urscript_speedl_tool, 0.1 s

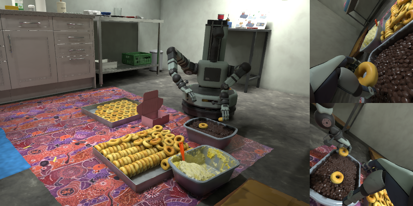R 301 543 1758, 32 94 -7, 47 -23 -85, 81, tips 13 -10 103, 18 87 105, 3 90 105, -11 90 102. L 530 647 1635, 2 94 -34, 18 33 93, 60, tips 12 -3 104, 18 -76 105, 3 -76 105, -11 -70 102. Base. Camera 834, 1 31 95, 100 -4 0

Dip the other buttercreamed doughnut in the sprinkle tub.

speedl(in_tool([-0.021, -0.052, -0.111, -0.23, 0.12, 0.29]), a=5) # right
rq_move(0) # right
set_thumb([0.000, 0.000, 0.000]) # right
set_index([0.000, 0.000, 0.000]) # right
set_middle([0.000, 0.000, 0.000]) # right
set_ring([0.000, 0.000, 0.000]) # right
speedl(in_tool([0.058, 0.000, 0.073, -0.68, 0.11, -0.32]), a=5) # left
rq_move(74) # left
set_thumb([0.000, 0.000, 0.000]) # left
set_index([0.000, 0.000, 0.000]) # left
set_middle([0.000, 0.000, 0.000]) # left
set_ring([0.000, 0.000, 0.000]) # left
set_base([0.000, 0.000, 0.00])
